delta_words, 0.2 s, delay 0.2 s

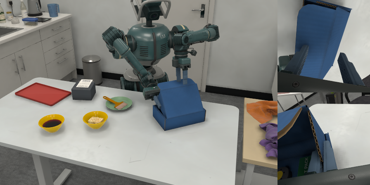R 101 709 1217, 31 34 -89, -95 3 -32, 3. L 211 599 1279, 5 98 -19, 33 -20 -92, 59. Base. Camera 811, -1 46 89, 100 2 0

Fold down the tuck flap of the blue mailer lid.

R left 1 up 1 near 2 tipaway 1 close 3 L right 3 down 34 near 5 tipaway 2 open 1 B500500500
